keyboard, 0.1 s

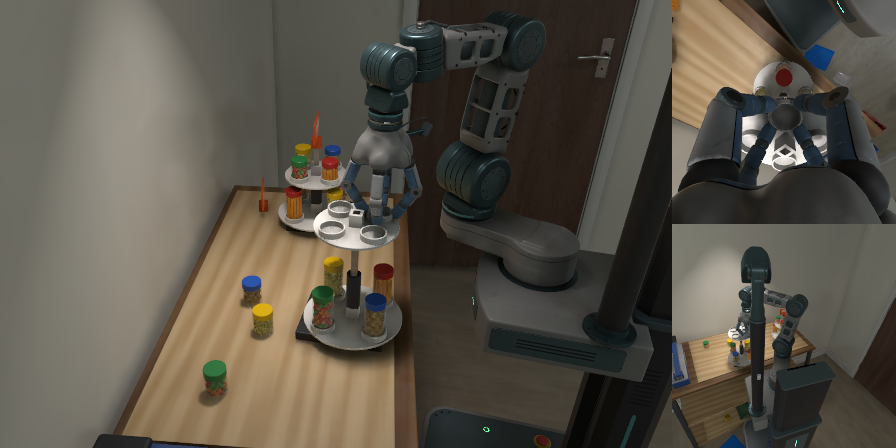R 89 541 966, 0 100 -2, -20 -2 -98, 41, tips 0 -28 156, 31 0 157, 0 32 157, -29 0 156. Base. Camera 806, 1 51 86, 100 -2 0

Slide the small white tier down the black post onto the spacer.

> f2 x15
